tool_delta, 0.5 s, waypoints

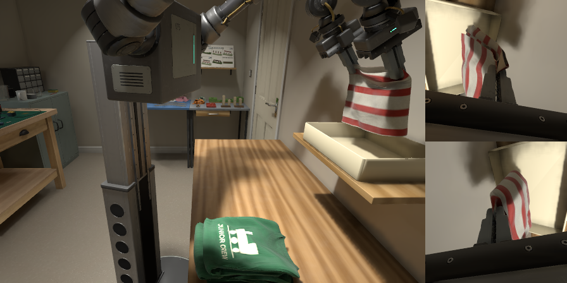R 426 23 560, 59 80 12, -80 59 -5, 3. L 417 22 721, 60 80 -5, 80 -60 4, 4. Base. Camera 566, 1 34 94, 100 -2 0

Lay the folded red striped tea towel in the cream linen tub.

R518454561510500499497 L494546562489500501502 B500500500
